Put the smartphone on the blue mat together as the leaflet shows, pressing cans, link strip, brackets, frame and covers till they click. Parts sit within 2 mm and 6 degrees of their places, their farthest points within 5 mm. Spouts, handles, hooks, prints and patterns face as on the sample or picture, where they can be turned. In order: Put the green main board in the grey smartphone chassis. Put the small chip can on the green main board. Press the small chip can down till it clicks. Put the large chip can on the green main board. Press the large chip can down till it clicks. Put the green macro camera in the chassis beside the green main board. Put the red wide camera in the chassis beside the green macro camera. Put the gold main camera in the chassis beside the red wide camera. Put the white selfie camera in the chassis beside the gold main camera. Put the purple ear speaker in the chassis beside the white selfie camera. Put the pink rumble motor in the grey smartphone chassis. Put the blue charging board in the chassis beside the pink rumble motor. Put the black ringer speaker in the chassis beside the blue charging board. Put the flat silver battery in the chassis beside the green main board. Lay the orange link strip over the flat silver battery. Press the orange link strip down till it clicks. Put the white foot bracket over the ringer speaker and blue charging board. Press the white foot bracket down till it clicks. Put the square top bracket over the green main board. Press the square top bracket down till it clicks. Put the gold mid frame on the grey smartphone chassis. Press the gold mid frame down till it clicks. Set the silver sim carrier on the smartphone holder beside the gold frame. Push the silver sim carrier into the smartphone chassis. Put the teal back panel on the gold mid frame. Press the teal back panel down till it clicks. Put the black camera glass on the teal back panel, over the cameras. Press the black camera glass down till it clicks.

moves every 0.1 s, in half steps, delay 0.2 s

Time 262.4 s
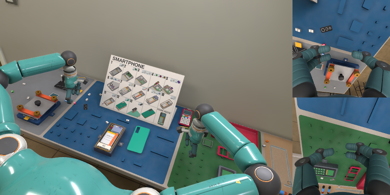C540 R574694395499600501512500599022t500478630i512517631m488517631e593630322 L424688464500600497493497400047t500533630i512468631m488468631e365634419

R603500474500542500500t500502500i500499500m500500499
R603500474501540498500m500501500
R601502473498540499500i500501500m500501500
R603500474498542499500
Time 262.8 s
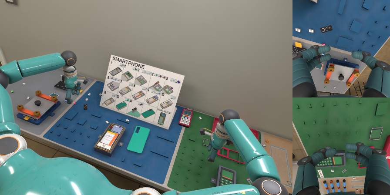C540 R600694389499600501546500589018t500482630i512516630m488517630e594630314 L424688464500600497493497400047t500533630i512468631m488468631e365634419

R603500474500540500500
R601500473500540500500
R600504474498542499500
R596514477499542497500e499504525
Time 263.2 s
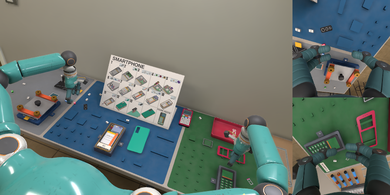C540 R620694383499600500568500573018t500482630i512517630m488517630e594632314 L424688464500600497493497400047t500533630i512468631m488468631e365634419

R578542480501532498500
R554562487501520498500
R527562493
R509546501500502500500
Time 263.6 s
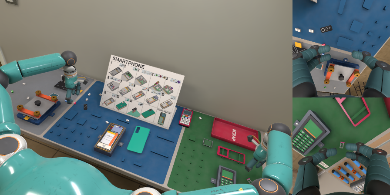C540 R638700378500600500586500552018t500482630i512517630m488517630e594635320 L424688464500600497493497400047t500533630i512468631m488468631e365634419

R502522501
R498506499
hold
R500500500
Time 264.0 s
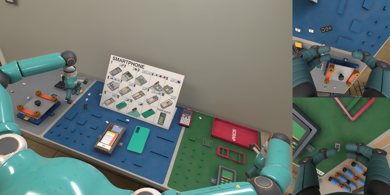C540 R641708378500600500587500550018t500482630i512517630m488517630e595637321 L424688464500600497493497400047t500533630i512468631m488468631e365634419

R499502502
R496514500
R491526499
R490536497
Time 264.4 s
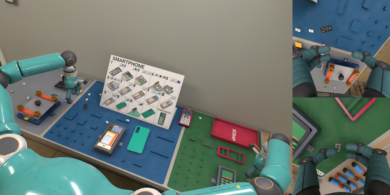C540 R640710378500600500587500550018t500482630i512517630m488517630e595637321 L424688464500600497493497400047t500533630i512468631m488468631e365634419

R490542497
R494534499
R497520501
R499508502
